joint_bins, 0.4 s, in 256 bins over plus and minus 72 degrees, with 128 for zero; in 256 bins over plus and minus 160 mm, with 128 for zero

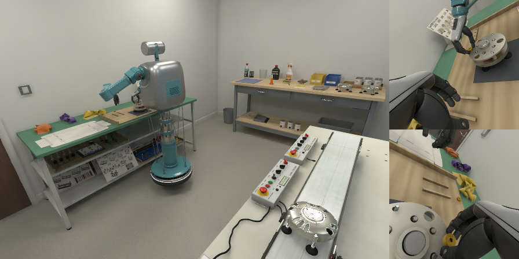R joints 82 18 -111 83 59 -31 34, 496 9 103, 0 0 -100, 63 78 0, 22, tips 16 26 124, 24 63 126, 6 62 126. L joints 26 61 -32 112 70 -58 -12, 432 275 165, 0 0 -100, -71 70 0, 34, tips 15 -22 124, 24 -71 125, 7 -71 125. Torso joints 410. Base. Camera -1534 1245 739, 62 -67 -41, -75 -66 -4

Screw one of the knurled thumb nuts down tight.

130 127 125 126 136 132 119 11 128 135 127 128 124 127 128 128 127 128 128 128 128 128 128 128 90 128 128 128 128 128 128 128 128 128 128 128 128 128
